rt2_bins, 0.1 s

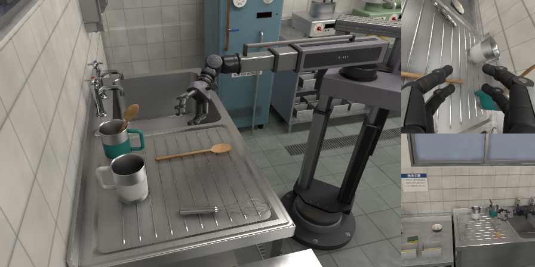R 740 -465 150, 89 8 -46, 43 -49 76, 46, tips 18 -31 147, 18 30 147, -18 31 147, -18 -31 147. Camera 1510 76 736, -69 -44 -57, -53 85 -1

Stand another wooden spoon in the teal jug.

0 121 134 123 116 134 133 163 128 128 128 128 128 128 128 128 128 128 128 128
